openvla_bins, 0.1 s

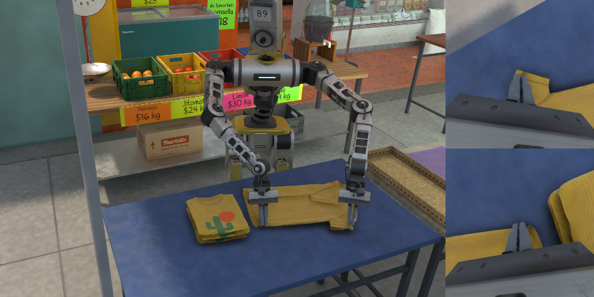R 158 280 1695, 6 100 7, -99 7 -12, 2. L 482 276 1662, -9 99 12, -95 -13 30, 3. Base. Camera 1091, 2 -88 -48

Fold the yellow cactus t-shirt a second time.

128 127 129 127 128 128 8 128 126 129 127 128 128 5 128 128 128
